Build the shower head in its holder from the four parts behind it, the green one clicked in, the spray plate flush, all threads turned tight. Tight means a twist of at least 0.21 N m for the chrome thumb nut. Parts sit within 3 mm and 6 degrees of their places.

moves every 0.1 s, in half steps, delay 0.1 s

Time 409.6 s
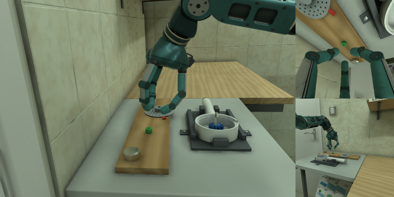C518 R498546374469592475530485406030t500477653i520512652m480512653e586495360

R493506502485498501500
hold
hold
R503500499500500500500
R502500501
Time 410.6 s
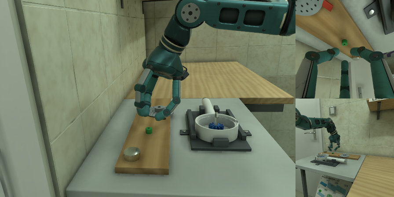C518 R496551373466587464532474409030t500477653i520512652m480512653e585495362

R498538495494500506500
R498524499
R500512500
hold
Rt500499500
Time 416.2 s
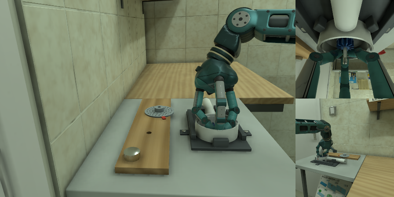C518 R534556363493580441582470451010t500484652i514508652m493504649e610499356

R500496500t500499500i501501500
R500494500t500498500i502501500m497502501
R501488503t500498500i502501500m497502500
R501480503t500497500i503502500m496502500
R501484503i502501500m494503501
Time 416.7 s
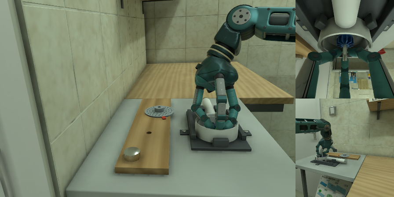C518 R534554363493580441582470451017t500481652i517510652m490506650e610499356

Rm494504502
Rt500499500m494503502
Rt500501500i499499500m499501501
R500498500t500504501i496498500m503498501
hold
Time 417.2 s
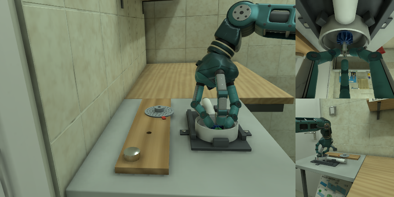C518 R534552363493580441582470451022t500481652i517510652m484509652e610499356

Rt500505500i496498500m504498500
Rt500506500i496498500m505497500
Rt500506500i496498500m505497500
Rt500505500i496498500m505497500
Rt500506500i496497500m505497500
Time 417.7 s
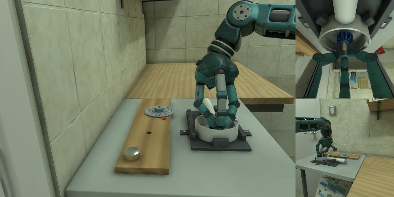C518 R534552363493580441582470451008t500489653i512507653m491505653e610499356

Rt500506500i496497500m505497500
Ri495497500
Ri495497500
Rt500505498i497498498m505497497
Rt500506497i496497497m507496496
R500506500
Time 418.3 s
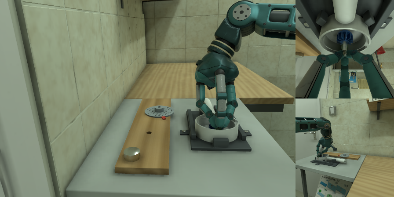C518 R534552363493580441582470451000t500493654i508504653m493504654e610499356

R500512500t500506497i495497497m507496496
R500516500t500506497
R500518500t500505497
R502524501t500514492i484491489m519489487
R502528501t500526482i470483475m533481471
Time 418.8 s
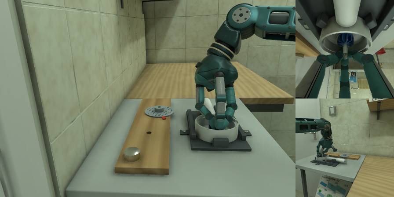C518 R534554363492580440582471451000t500494653i507504652m493504654e609499356

R504528499501500496500t500533474i462478461m541476456
Rt500532475i463478462m540477457
hold
Ri463479463
hold
R506508500
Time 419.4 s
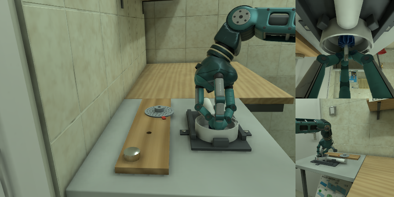C518 R533554363491579440582471450000t500496651i506503651m494503653e609499356

R504486499504500495500m540477458
R499464502519506500500t500524482i471483473m532481469
R493444508540514507500t500501494i493496491m509495489
R491452514554524510500t500481500i514508500m486508498
R485468520561530513500t500479501i519511502m481511500
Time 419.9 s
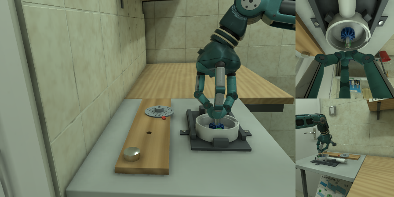C518 R532546366485591462577487437001t500490649i507504649m493504650e616499353

R476484532559536514500t500481503i517510504
R468490544554542516500
R453492564535554514500
R442494582513564513500
R437498592495568509500
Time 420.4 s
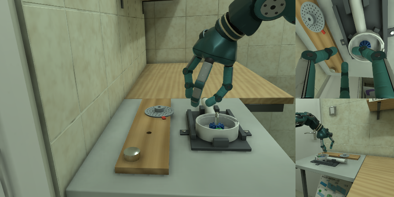C518 R522543380469595508543522412040t500471652i524514652m475514652e613499355

R436504594485568507500
R440510589483564507500
R446514583485560507500
R460514560492544506500
R477514536498528506500
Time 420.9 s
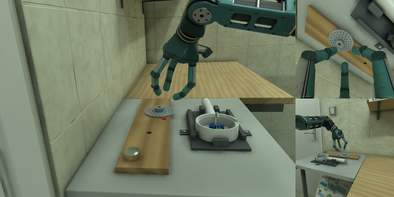C518 R507545402468594513490510401040t500471652i524514652m475514652e588496361

R490510516503514503500
hold
hold
hold
R495510502494498487500
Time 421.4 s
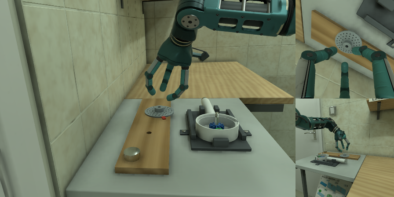C518 R506547404468593516484511402040t500471652i524514652m475514652e585495362

R490518505486498474500
R485524506481500464500
R484530505480500459500
R488534504483500469500
R492534504489500482500
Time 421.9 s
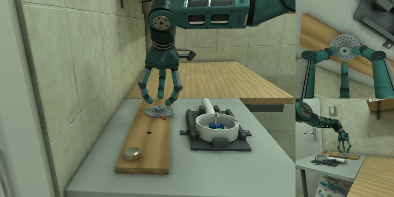C518 R503554405496600501486501401040t500471652i524514652m475514652e566485368

R499528502495500490500
R502516501
R503508499
hold
hold
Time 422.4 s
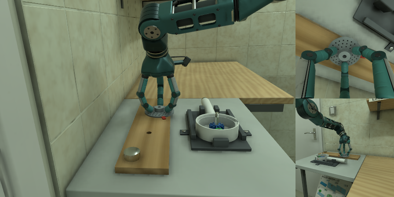C518 R503558405500600499486499401040t500471652i524514652m475514652e562482370

hold
Rt500503500i498499500m502499500
Rt500508500i493496500m507496500
Rt500512500i490494500m510494500
Rt500511500i490494500m510494500
Rt500503499i496498498m504498498
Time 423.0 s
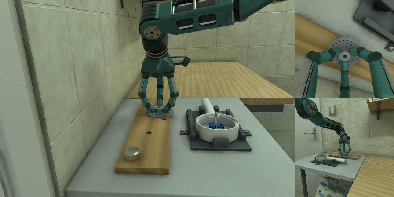C518 R503558405500600499486499401024t500481653i518510654m482511653e562482370

Rt500505496i492496495m507496495
Rt500508495i489494493m511494493
Rt500508496m510494495
hold
hold
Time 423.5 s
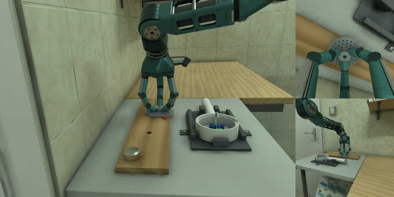C518 R503558405500600499486499401023t500481652i517510652m482510652e562482370

R500482500501498503500
R503466497504496508500
R513456487509488516500
R522454478513480524500
R533454467517470529500
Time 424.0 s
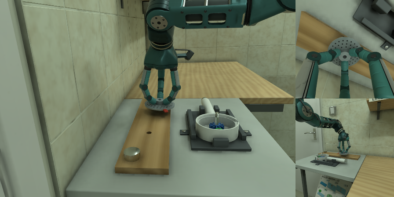C518 R505550403490599505494504400023t500481652i517510652m482510652e574490365

R541454455522458533500
R553458444524446527500
R558464435523438512500
R559474432519432500500
R559482432517432493500
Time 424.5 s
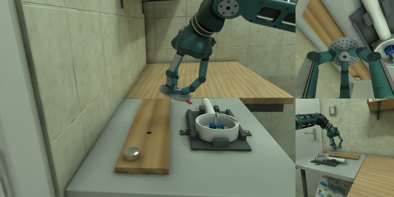C518 R518539388469594512539524411023t500481652i517510652m482510652e607499356

R559492434513432487500
R556500437506436477500
R547508444501442466500
R537516454497450459500
R526524467494462462500
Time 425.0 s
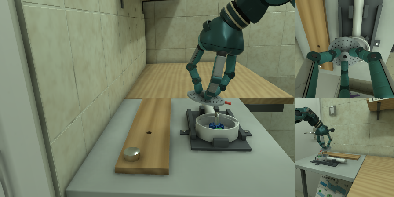C518 R532540373487599503584513447023t500481652i517510652m482510652e619499354

R515526480494476475500
R508522490496490486500
hold
hold
hold
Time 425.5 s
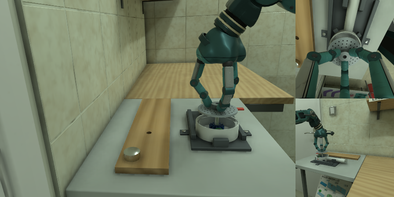C518 R535544370500600500590500456023t500481652i517510652m482510652e615499355

hold
R499500502500502500500
R501502503500504500500
R501506503500506500500
R501510503
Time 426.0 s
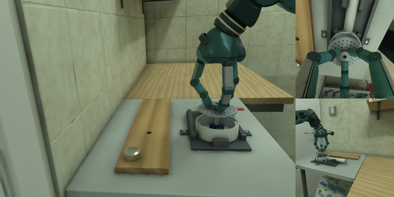C518 R535545370500600500589500455023t500481652i517510652m482510652e615499355

R500510500
R500510500
R500512500
R500512500
R500510500
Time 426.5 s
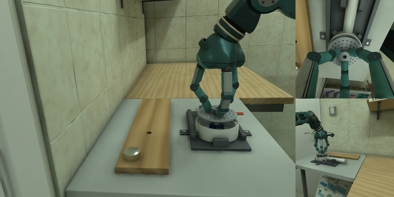C518 R535548370500600500589500454023t500481652i517510652m482510652e616499355

R500510500
R500510500
R500510500
R500510500
R500512500
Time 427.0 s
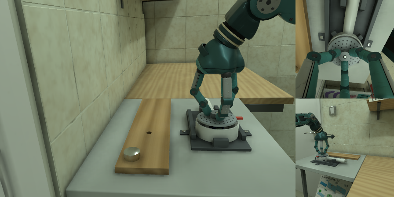C518 R535550370500600500589500454023t500481652i517510652m482510652e616499355

R500512500
R500510500
R500506500
R500504500i491494496m509494496
hold
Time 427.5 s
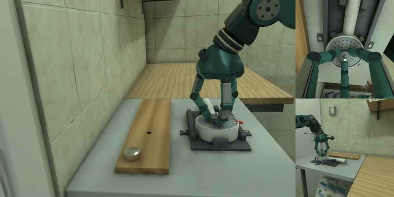C518 R535553370500600500589500454023t500481652i517510652m482510652e616499355

hold
R500498500t500505498i493495497m507495497
Rt500502499i498498499m502498499
Rt500499500i501500500m499500500
Rt500499500m499501500
Rt500498500i501501500m498501500
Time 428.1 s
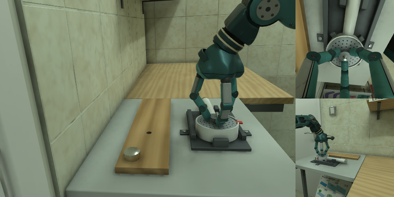C518 R535553370500600500589500454028t500478652i519511652m480511652e616499355

Rt500498500i502501500m498501500
Rt500497500i503502500m497502500
Rt500497500m498501500
R500488500t500495500i504503500m497502500
R498468499501500503500t500494500i505503500m496502500
R482458490503500516500m496502500
R458460475505500542500
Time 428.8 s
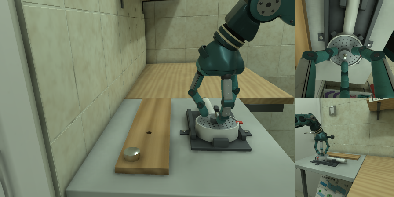C518 R534548370498600501589502454040t500471652i524514652m476514652e617499355

R429470461504498550500
R408482449502496539500
R390496443499496523500
R382506443496498511500
R386510444494498506500
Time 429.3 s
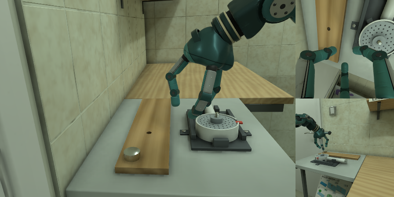C518 R511543358467594501584530455043t500470652i526515652m474515652e608499355

R397514448
R421516458497498503500
R450516472496498505500
R477512488499498504500
R492506497
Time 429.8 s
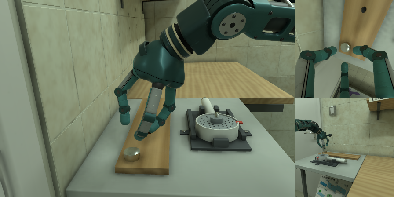C518 R490547347464593498584531456043t500470652i526515652m474515652e591497352

hold
hold
R500500500
R498504499500500494500
R492512499503498480500
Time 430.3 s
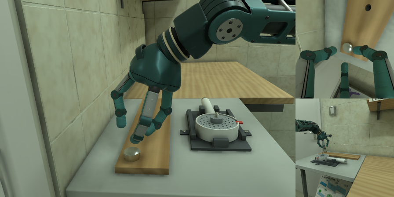C518 R490548347464593498584532456043t500470652i526515652m474515652e590497352

R487520500503494465500
R483528500503492454500
R485532499504492459500
R490534499502494469500
R496532499501496484500
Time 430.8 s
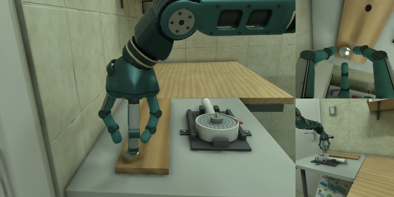C518 R487556347497600500592502462043t500470652i526515652m474515652e570489349

R498522499
R502512501500500500500
hold
hold
hold
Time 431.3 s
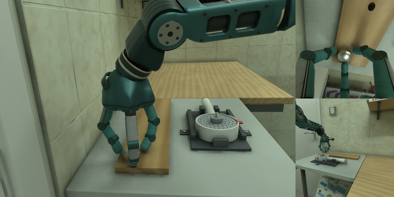C518 R487559347499600500593500462043t500470652i526515652m474515652e568487349

Rt500505500i495497500m504498500
R500500500t500510500i490494500m509495500
Rt500511500i490494500m510494500
Rt500501500i498499499m502499500
Rt500503498i495497497m505497497
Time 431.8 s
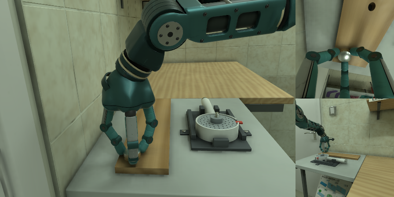C518 R487559347499600500593501462029t500477653i520511653m480512653e568487349

Rt500507497i490494495m509495495
Rt500508497i489494495m510494495
hold
Rt500507497
hold
hold
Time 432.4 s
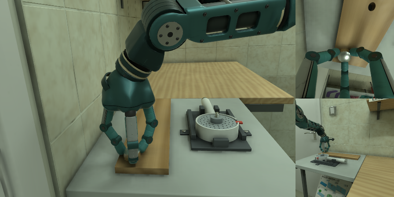C518 R487559347499600500593501462027t500478652i518511652m480511652e568487349

R500496500
R500482500e498482499
R500464500e498464499
R498452499e498454499
R502452501e500456500
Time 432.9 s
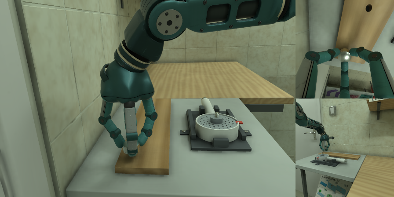C518 R487552347499600500593500462027t500478652i518511652m480511652e568481349

R502458501e498456499
R500474500e498464499
hold
hold
hold
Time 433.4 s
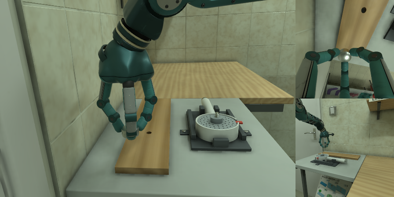C518 R487547347499600500593500462027t500478652i518511652m480511652e567474349

hold
hold
R504484501499500502500
R511470504499500508500
R531466515499498527500
R555470525500498542500
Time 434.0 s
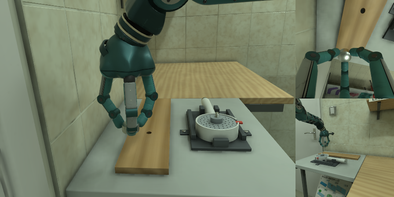C518 R488542347495600500593505463027t500478652i518511652m480511652e576479350

R581476536500496542500
R597484544503496535500
R604496548504496520500
R603504550507496504500
R599512549506496489500
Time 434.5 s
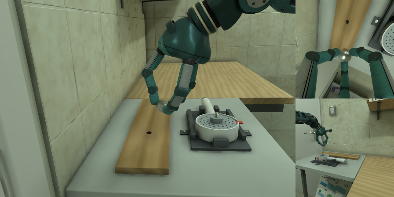C518 R510538358466594500589532466027t500478652i518511652m480511652e613487355

R598518548505496479500
R585520542501496466500
R570522537498496457500
R543520523496496463500
R523518512496498473500
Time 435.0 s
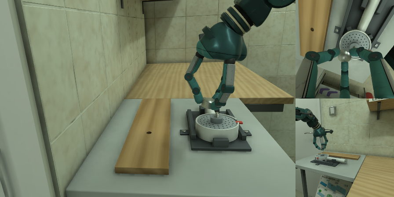C518 R531542368488599501595512470027t500478652i518511652m480511652e620486354

R509510505498500487500
hold
R502500501501500498500
hold
hold
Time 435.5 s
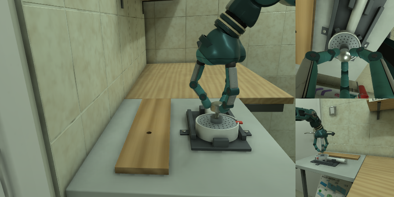C518 R535545370501600500596499471027t500478652i518511652m480511652e617486354

hold
Ri491495496m509494496
hold
hold
hold
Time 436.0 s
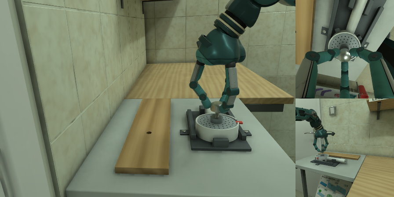C518 R535545370501600500596499471027t500478652i518511652m480511652e617486354

hold
R497502501501500503500
R497506501
R500508500m509493496
R502508501
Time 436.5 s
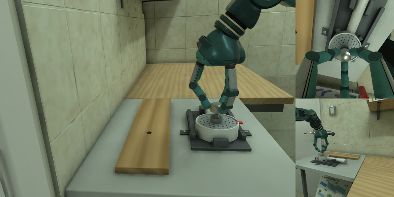C518 R535546370500600500596501471027t500478652i518511652m480511652e617486354

R500510500
R500512500
R500510500
R500508500m509493495
hold
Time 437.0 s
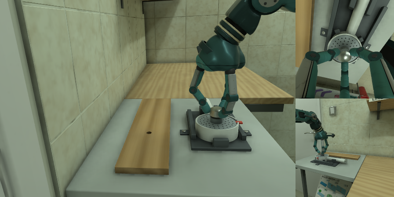C518 R535548370499600500596501471027t500479652i519511652m480511652e617486354

R500500500
Rt500507497m509493496
hold
hold
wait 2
R500500500500504500500
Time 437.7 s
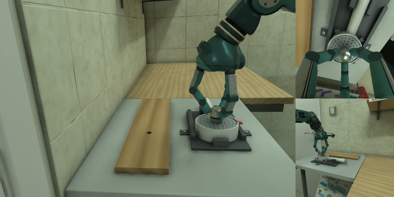C518 R535548370499600500596501471027t500478652i519511652m480511652e617486354

R500500500500522500500t500509496i489493495m511492495
R500502500500542500500m512492494
R501502498498560499500m511492494
R503504499498576499500m511492494
R503504499499596497500m511492494
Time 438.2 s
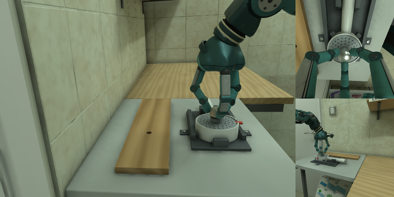C518 R535548370500600500580500440027t500479651i518511652m481511651e616487355

R501502498501614498500m511492495
R500502500500622500500
R500502500500624500500m511492495
R498502499501624498500m511492494
R498502499501616498500t500507497i491495496m509494496
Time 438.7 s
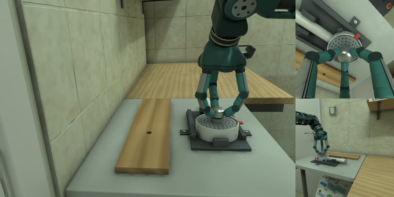C518 R535549370499600500478500402027t500479651i518511652m481511651e597486355

R500500500498574499500t500502499i497498499m503498499
R500500500498520499500t500499500i501500500m499500500
R500500500498456499500t500499500m499501500
R500500500500406500500t500498500i501501500m498501500
R500500500500380500500t500498500i502501500m498501500
